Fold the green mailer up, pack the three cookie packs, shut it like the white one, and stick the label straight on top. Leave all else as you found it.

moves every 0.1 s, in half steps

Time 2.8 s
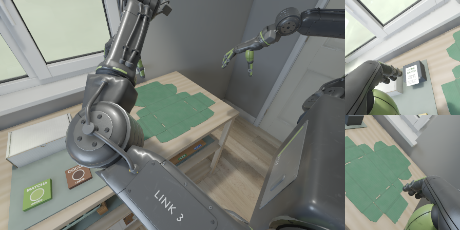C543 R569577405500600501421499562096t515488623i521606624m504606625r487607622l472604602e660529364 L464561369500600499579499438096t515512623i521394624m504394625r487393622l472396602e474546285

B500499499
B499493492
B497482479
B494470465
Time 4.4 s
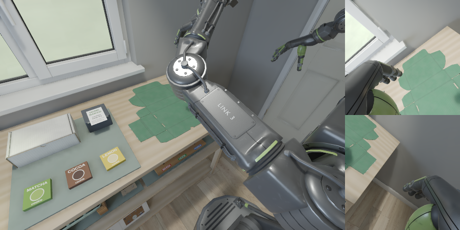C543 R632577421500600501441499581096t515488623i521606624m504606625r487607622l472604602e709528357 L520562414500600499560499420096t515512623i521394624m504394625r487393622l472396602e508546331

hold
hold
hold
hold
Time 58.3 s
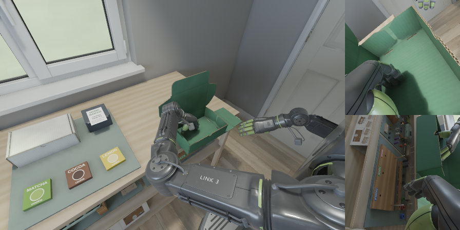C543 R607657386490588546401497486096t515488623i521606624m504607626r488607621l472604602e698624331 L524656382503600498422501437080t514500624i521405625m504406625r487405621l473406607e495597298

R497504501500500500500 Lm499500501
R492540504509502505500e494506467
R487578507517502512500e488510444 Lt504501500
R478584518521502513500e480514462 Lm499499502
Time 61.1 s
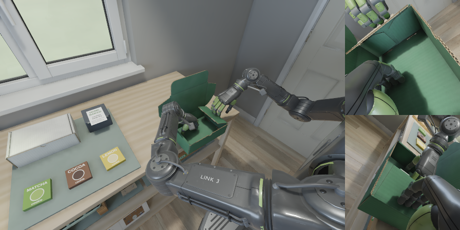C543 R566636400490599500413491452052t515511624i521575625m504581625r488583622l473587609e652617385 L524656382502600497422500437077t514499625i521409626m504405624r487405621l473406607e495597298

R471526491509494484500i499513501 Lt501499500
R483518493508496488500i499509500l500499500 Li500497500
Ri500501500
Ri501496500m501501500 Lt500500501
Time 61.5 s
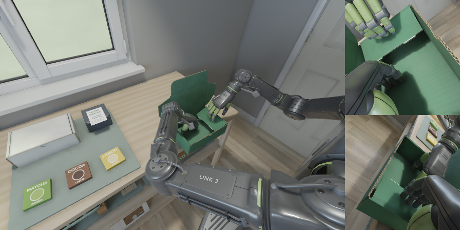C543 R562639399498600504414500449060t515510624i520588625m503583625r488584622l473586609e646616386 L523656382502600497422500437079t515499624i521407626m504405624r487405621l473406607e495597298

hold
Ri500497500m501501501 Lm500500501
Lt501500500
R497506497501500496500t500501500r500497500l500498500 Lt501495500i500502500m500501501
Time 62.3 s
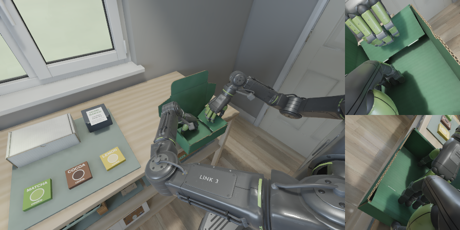C543 R560642397508599511415513448035t516527623i521575625m504579625r488581622l473583609e640615387 L523656382502600497422500437077t515499624i521410626m504405624r487405621l473406607e495597298

R498532499509496484500t499483502i500509501m500503501 Lt501497501i500498500
R505534504505496491500t499480502i500513501 Lt500498500m500502501
R513528511500498500500t500491501i500507501m500502500 Lt500499500i500497499
R515522511496498507500t500510500i500502500r500493500l499494500 Lm500501501
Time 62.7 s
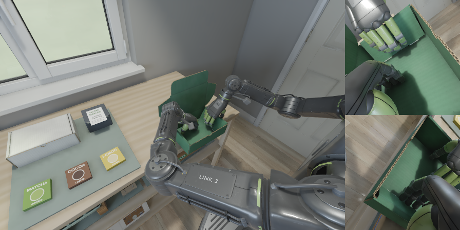C543 R561649398517597517418523447057t515510624i521583625m504581625r488581622l473583609e639615387 L523656382502600497422500437078t515499624i521408626m504405624r487405621l473406607e495597298

R510512507492498512500t500514500r500488500l499489500 Lt500500501i500498500
R503508503491498514500t500513500i500501500r500491500l500490500
R499504502489500513500t500511500i500501500r500502499l500489500
R499504502489500515500t500510500r500504499l500488500
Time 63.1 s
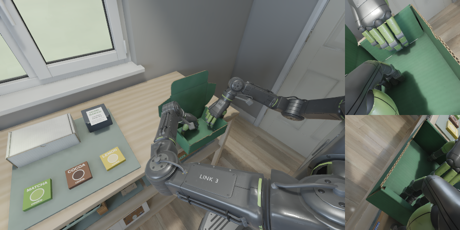C543 R562651399507599511417512445042t515525625i521584625m504581625r487575622l473571610e644617385 L524656382502600497422500437079t515499625i521406626m504405624r487405621l473406607e495597298

R499504502489500515500r500502499l500493500 Lt500496500i500502500m500501501
R499504502491500514500t501507498i500493500m500495500r500499500l500509499 Lt501491500i500504500m500503501
Rt502520492i500484499m500490499r500497500l501509499 Lt501488500i500506500m500504501
R501500503t504533483i499476496m500486497r500495499 Lt501490501i500503501m500503501
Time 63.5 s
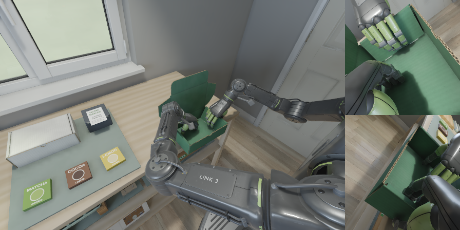C543 R561652399498600505417501444027t516536623i521578625m504578625r487577622l472574609e647619384 L523656382502600497422500437077t515499625i521409626m504405624r487405621l473406607e495597298

R500496500t505535480i499477495m500486496r500494499l500501500 Lt500494500i500501500
R498494499t505534480i499479494m500486496r500494499l500497500 Lt500496500i500499500m499502501
R498492499t505533481i500479494 Lt500497501i500498500
R497490497499500502500t505532482m500488497r501496500 Lt500498501i500497500
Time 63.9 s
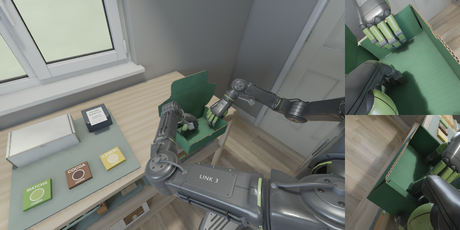C543 R563652400498600505417501445010t516543620i521568624m504569624r487570620l473573609e647619384 L523656382503600497422500437077t515500624i521410626m504405624r487405621l473406607e495597298

R493486496t505531483i500484496m500491498r500496500l500497500 Lt500498501m500501501
Rt504529483m500493498r500496500 Lt501499500
Ri499486496m501492498r500496500 Li500496500
Rt504530482i499484495m501490497r500496500l500498500 Lm499499501
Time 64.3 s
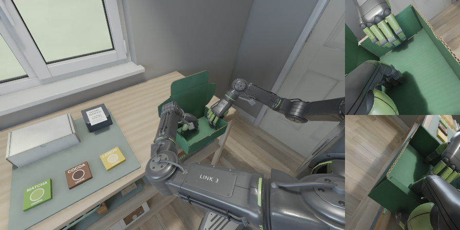C543 R563652400498600504417501445004t516547620i521565624m504565624r488566621l473571609e648619384 L523656382503600497422500437079t514501624i521408626m505407624r487405621l473406607e495597298

Rl500498500
Rt504531481i500484494m500490496r500496499 Lt501498500i500499499
Rt503523487i500488496m500493497r500497499
R490486499500500500500t501507497i500497499m500498499r500499500l500501500
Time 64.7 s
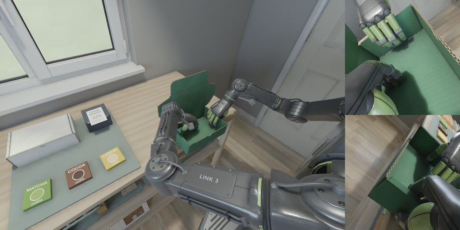C543 R563652400498600504417501445004t516546621i521565624m504565624r487565621l473569609e648619384 L523656382503600497422500437080t514502624i521407625m505407624r487405621l473406607e495597298

R489484501498500499500t500499500i499501500m500501500r500502500l500502500 Li500499500
R489482501t500497499i499504500m500504500r500504500l500505500 Lt501498501
R491476501t499495499i500506500m500506500r500507500l500506500
R495446503t499485501i500508501m500506501r500504500l500503500
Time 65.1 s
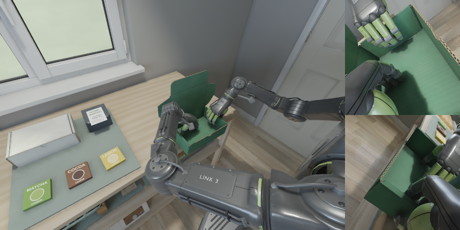C543 R562650400498600503417500444011t516541622i520567624m504567624r487568621l473572609e646618385 L523656382502600497422500437081t514502624i521406625m504407624r487405621l473406607e495597298

R501418504t498481502i500503501m500502501l499499500
R513422511t499485502i500499501m500499501
R525446514t500494501
R520486509498500499500m500499500
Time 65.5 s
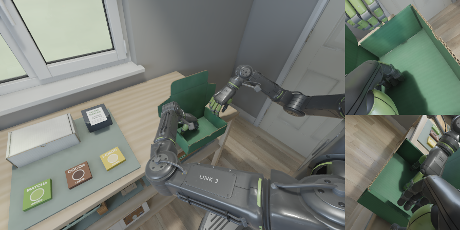C543 R563635402498600504417500445032t515523624i521571625m504570625r487571621l472573609e647613389 L523656382502600497422500437080t514502624i521406625m504407624r487405621l473406607e495597298

R509518505
R502530501
R500530500
R500538500
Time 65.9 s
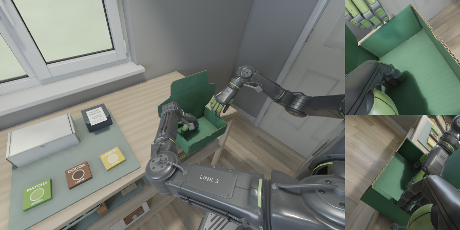C543 R565636402496600503417499444030t515524624i521568625m504569625r487571621l472573609e648614389 L523656382502600497422500437080t514501624i521406625m504407624r487405621l473406607e495597298

R502546501i501503501
R505548504m499502501
Ri501506503
Ri501507504m499504502
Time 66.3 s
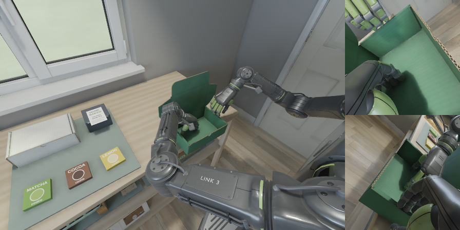C543 R565637402494600502417496444028t515524624i521566623m504567624r487571621l472573609e648614388 L523656382502600497422500437080t513501624i521406625m503406624r487405621l473406607e495597298

Ri501508504m499505502
R507538504503504490500t500498500i501512504m500508502r500502501l500502500 L497532491498500499500
R507508504503516490500i501513504m500508502 L497532491505500504500
R505476504502526492500i500513503m500508502 L497530489513500511500e487508469
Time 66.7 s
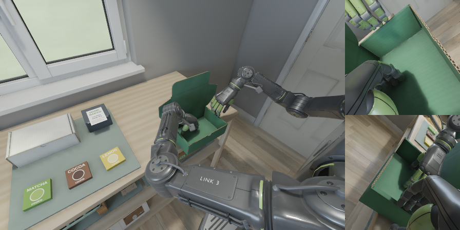C543 R566636403496600502414497449034t515522624i521570626m504573626r487572622l472574609e649614388 L524656382500600500422500437080t513502624i521406625m504407624r487405621l473406607e494597297

R499456502501530498500i500511502m500501500 L498530485517500512500
R497446503499532502500i499499499m500498499 L497530484518500510500
R497458503499528502500i500494498m500496499 L496530486511500506500
R497470503501522503500i500493498e501502498
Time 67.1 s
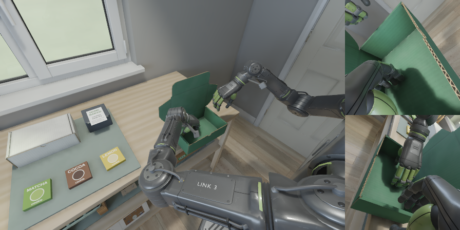C543 R566628403496600502406497467039t515522624i521577627m504574625r487572622l472574609e651613389 L524656382492599511422501437081t513501624i521405625m504406625r487405621l473405607e492597291

R496476505499520502500
R497478503499520504500
R496472505499526504500
R496466505499532504500
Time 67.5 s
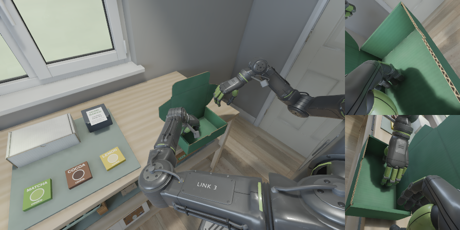C543 R566621404494600502401494486035t515522624i521572625m504572625r487572622l472575609e652614389 L524656382491599512422501437081t513501624i521405625m504406625r487405621l473405607e491597291

R496462507498534506500
R496462507498534506500
R496464507498534506500
R494466506499534504500
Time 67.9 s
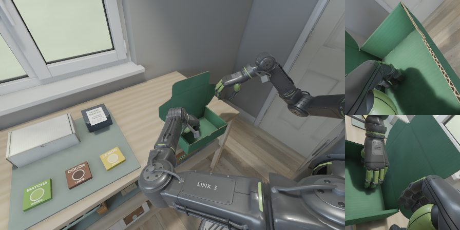C543 R565614405490599503401490508035t515522624i521572625m504572625r487572622l472575609e652613389 L524656382491599512422501437081t513501624i521405625m504406625r487405621l473405607e491597291

R494472505499528504500
R494476505499522502500
R496480505499518502500
R494478506499520502500
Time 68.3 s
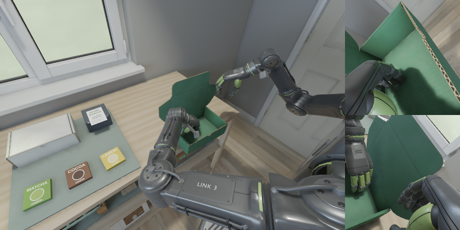C543 R565608407488599504405487529035t515522624i521572625m504572625r487572622l472575609e649612390 L524656382491599512423501437081t513501624i521405625m504406625r487405621l473405607e491597291

R493474510501528504500
R490468512501534504500
R485466514501534504500
R482468517501532504500
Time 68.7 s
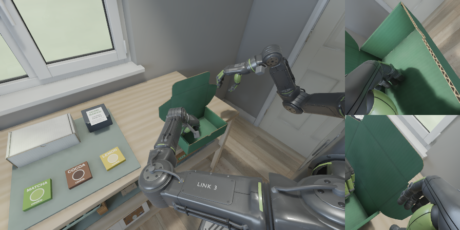C543 R563601409486599507415484550035t515522624i521572625m504572625r487572622l472575609e644610391 L524656382491599512423501437081t513501624i521405625m504406625r487405621l473405607e491597291

R481472519501532504500
R479474521501532503500
R476474524501532503500
R473474527501532503500
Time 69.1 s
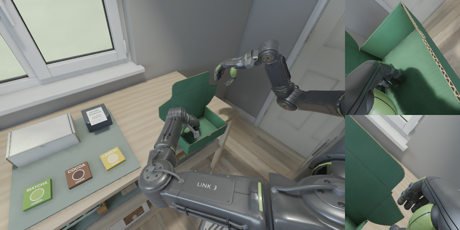C543 R560596413485598511428482567035t515522624i521572625m504572625r487573622l472575609e636607393 L524656382491599512422501437081t513501624i521405625m504406625r487405621l473405607e491597291

R470474528503534503500
R473474527503532503500
R483484515501518503500
hold
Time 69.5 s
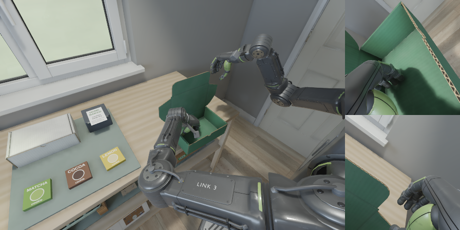C543 R554590419486598515446479582035t515522624i521572625m504572625r487573622l472575609e628602394 L524656382491599512423501437081t513501624i521405625m504406625r487405621l473405607e491597291

hold
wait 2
R497500501
R497502503
hold
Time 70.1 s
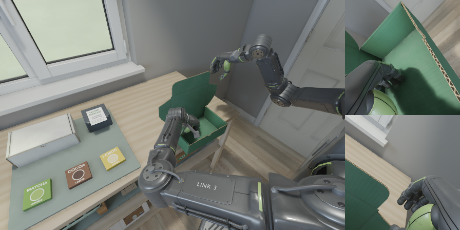C543 R554590419485598515446479582035t515522624i521572625m504572625r487573622l472575609e628602394 L524656382491599512423501437081t513501624i521405625m504406625r487405621l473405607e491597291

hold
R490498497
R462494486501502496500
R431488474504504495500t500504500i500496500m500495500r500494500l500495500
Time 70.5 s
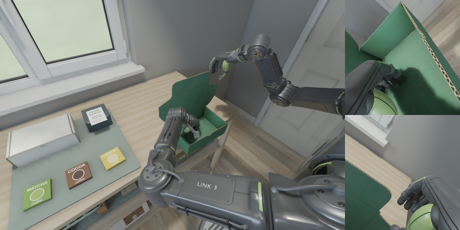C543 R551590418486598516447479582035t515522624i521572625m504572625r487573622l472575609e625601394 L524656382491599512422501437081t513502624i521405625m504406625r487405621l473405607e491597291

R415490463504502495500e433464493
R422494461i500496500m500495500r500494500l500495500e451456501
R453496475t500503500i500496500m500496500l500496500e475468505
Rt500503500i500496500
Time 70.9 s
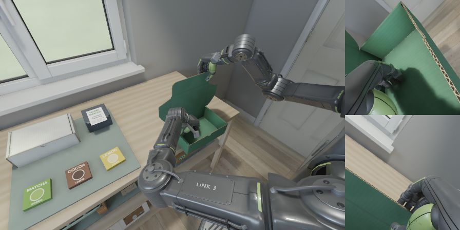C543 R537588411489598518447479582026t515526624i521567625m504566625r487566622l472569609e614594393 L524656382491599512423501437081t513501624i521405625m504406625r487405621l473405607e491597291

R499500502500500500500t499500500i499500500m500499500
Rt500509498i500495499m500497499r500495500l500495500
Rt500504500i500496500m500495500r500494500
Rr500494499l500495500
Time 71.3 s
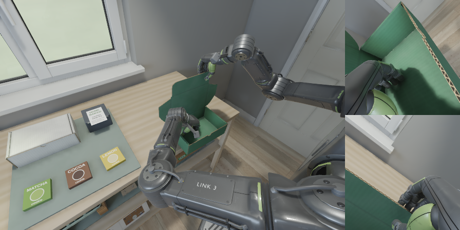C543 R537588411489598518447479582016t515532623i521563625m504562625r487562622l472564609e614593393 L524656382491599512423501437081t513501624i521405625m504406625r487405621l473405607e491597291

Rt500501501i500497500m500496500r500494499l500495500
R498500499t500502500i500496500m500495500r500494500l500495500
Rt500504500i500496500m500495500l500495500
Rt500504500i500496500m500495500r500495500l500495500
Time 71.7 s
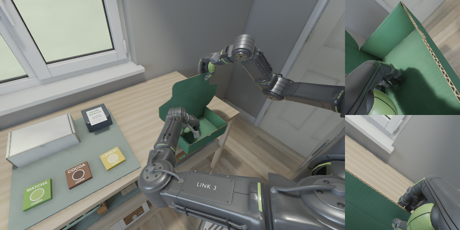C543 R537588411489598518447479582009t515533624i521559625m504557625r487555622l472558609e614593393 L524656382491599512423501437081t513501624i521405625m504406625r487405621l473405607e491597291

Rt500504500i500496500m500495500r500496500l500495500
Rt500504500i500496500m500495500
Rt500502500i500496500r500499500
Rt500499500i500495500m500499500
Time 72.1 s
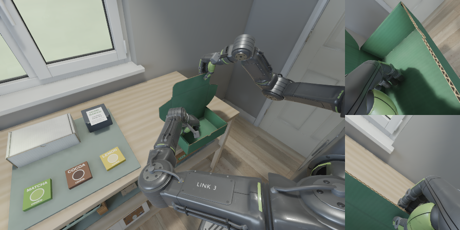C543 R537588411489598518447479582002t515536625i521554625m504552626r487552622l472553609e614593393 L524656382491599512423501437081t513501624i521405625m504406625r487405621l473405607e491597291

Rt501514496i499494498m501496498r501497499l500497500
Rt503530486i499487493m501492495r501495498
Rt506543475i498480488m501488493r501493497
R500500500502500501500m501487492
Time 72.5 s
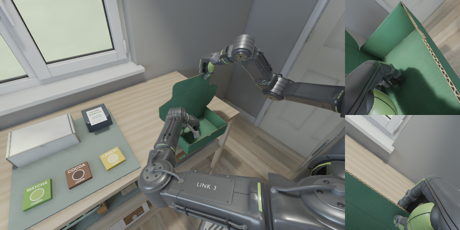C543 R537589411489598517447479582000t515539624i521551624m504552625r487552622l472550609e614593393 L524656382491599512423501437081t513501624i521405625m504406625r487405621l473405607e491597291

R501502496512500508500i498479489m501486493r501492496l500499500
R504506493524502516500
R507508490529502520500m502486492l500499500
R508510488531500520500r502491496
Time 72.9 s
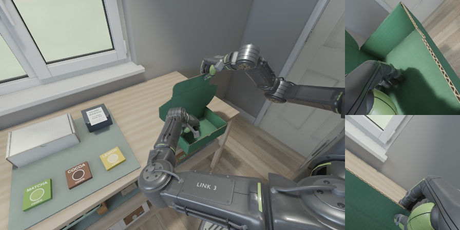C543 R537589410480593532449462578000t515540623i520552625m506552626r486553622l472549609e619598393 L524656382491599512423501437081t513501624i521405625m504406625r487405621l473405607e491597291

R507512490529500520500
R507514490528502519500
R507516490528502519500
R509516490529502520500t507538477i499478487r502489495
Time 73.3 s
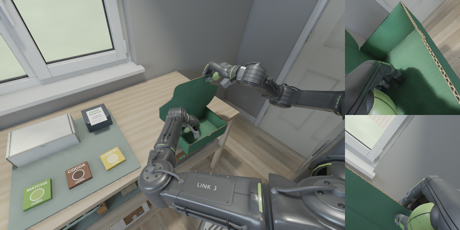C543 R538589408468581549455442568000t514541623i520552625m502552626r486553623l472549609e626605392 L524656381491599512423501437081t513501624i521405625m504406625r487405621l473405607e491597291

R509518490529502520500
R509520490529502520500e539526489
R509524490529502520500e538526487
R509526490529502520500t507537478i498477488m504484490e536528484
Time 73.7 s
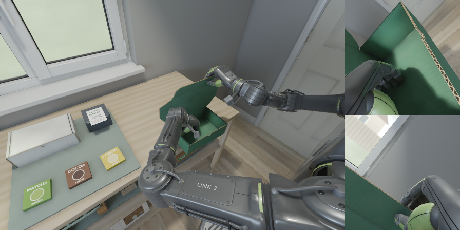C543 R541590405457561567466420550000t514541623i521553625m502552626r486554623l472549609e634610390 L524656381491599512423501437081t513501624i521405625m504406625r487405621l473405607e492597291

R510530488529502520500e533530481
R510532488528502519500e531528481
R507538490528502519500e528526479
R507542490528502519500e525524481
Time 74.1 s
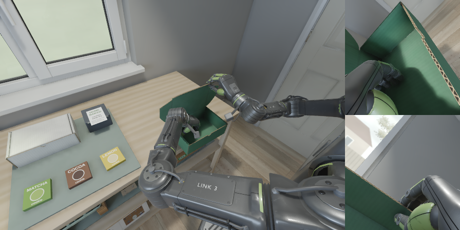C543 R543594401450537578479407531000t515541623i522553625m503552626r486553623l472549609e641616387 L524656381491599512423501437081t513501624i521405625m504406625r487405621l473405607e492597291

R507548492524502518500t506536479r503488494
R504550493520500515500t504529486i498483492m502487493r503491496
R503550497513500511500t501511496i499495498m501496498r501498499
R503550499506500506500t500500499i500502500m500502500r499503501l500501500
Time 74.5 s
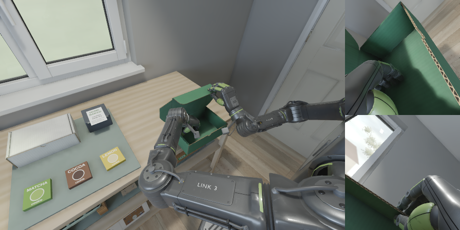C543 R545601399446518582490402515000t515539624i521552624m502552625r487551622l472549609e644620383 L524656381491599512423501437081t513501624i521405625m504406625r487405621l473405607e492597291

R499548502t500499499i501504500m501504500r499505501l500503500
R496548505t500501499i501501500m501500500r499502500l500501500
R495546509t500500499i500500499m500499499r500502500l500503500
R494540511t500494500i500505500m500506499r501506499l500510500
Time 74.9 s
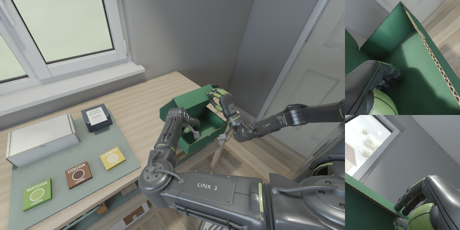C543 R545609399446516583491401513010t515535624i522558626m502562628r485558623l472551609e645622381 L524656381491599512423501437081t513501624i520405625m504406625r487405621l473405607e492597291

R499506502491500495500t500486500i500514499m501509496r502516498l500521500e503498505
R508468488486500491500t501485500i499515499m501508496r502516497l500517500
R519450472479500487500t500492501i499512499m502507497r501509499
R529454461474500483500t500499500i498507499m502504498r501501500l501504500
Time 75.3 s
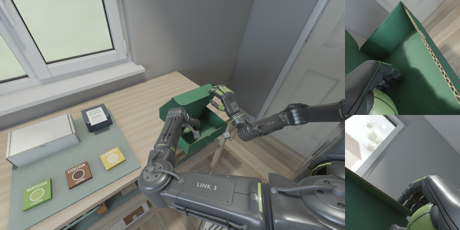C543 R546606397447523582487403520035t515522624i521573625m503572625r487572621l472570609e646622381 L524656382491599512423501437081t513501624i521405625m504406625r487405621l473405607e491597291

R538462453472500481500i500498500m502501499r500497501e501502496
R537468455472502481500t500502500i500494501m501498501e491504495
R522480471483502488500m500496502
R505494491493500496500
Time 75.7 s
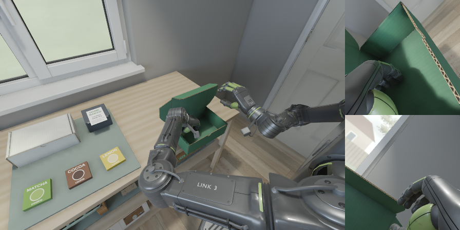C543 R554599387452547574475412539034t515523624i521571625m505573625r487570622l473572609e645623380 L524656382491599512423501437081t513501624i521405625m504406625r487405621l473405607e491597291

R497500501
Rm499499500
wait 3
R497500503
hold
hold
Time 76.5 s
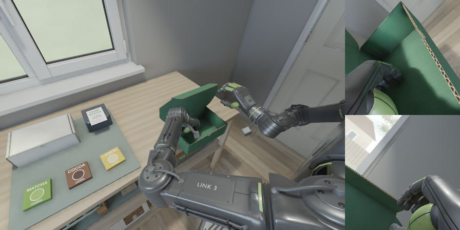C543 R554599387452547574475412540032t515524624i521570625m504570625r487570622l473572609e645622380 L524656382491599512423501437081t513501624i521405625m504406625r487405621l473405607e491597291

hold
R493512496488500492500 L498504487497486495500
R490522493474500483500 L501478484496472492500t502501500i500499500m500498500r500498500l499497499
R489526488469500480500 L507450485499466489500t503503500i500499501m500497500r500497500l499496498
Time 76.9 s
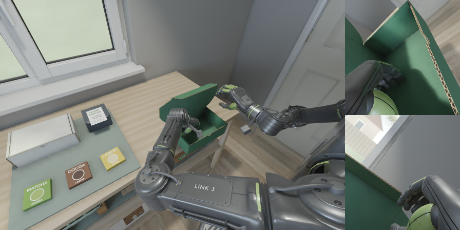C543 R553603386456560567468420550032t515524624i521570625m504570625r487570622l473572609e643624379 L524654380493599508432501427082t515501625i521404625m504405625r487404621l472404607e490596289

R492524485469500480500e465504491 L510432488501464492500t501504500i500497500m500497500
R497520484474500483500 L509432484498464493500t500503500
R498518487478500485500 L507434479498464493500t500506500i500495500m500494500r500494500l500494497
R497518491480500485500 L497444463498466493500t500508499i500492499m500491500r500491500
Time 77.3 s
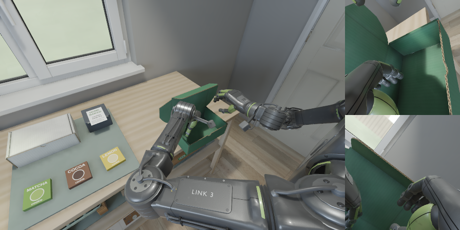C543 R552608383464575556459434563032t515524624i521570625m504570625r487570622l473572609e636625377 L525641377496600506451503413090t515506624i521400625m504401626r487401622l473404606e486591284

R495520490479500487500 L488454446495466494500r500493500l500493497
R493524481475500486500 L479458433494466494500l499495497
R494530473474500483500 L477460428494466494500r500499500
R495534463474500481500 L470466430495466496500e484470432
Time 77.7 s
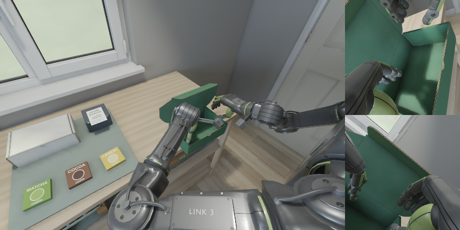C543 R550615378475589539452454574032t515524624i521570625m504570625r487570622l473572609e631627373 L520631361499600502478502402096t515512623i521394624m504394625r487393621l472396602e482587271

R496538453474500483500 L464470434497466497500
R496546440476500484500e470516463 L454476439497466497500
R496556432478500485500e477520459 L446482445498464499500
R500568433490500493500e504526459 L442484450498464499500
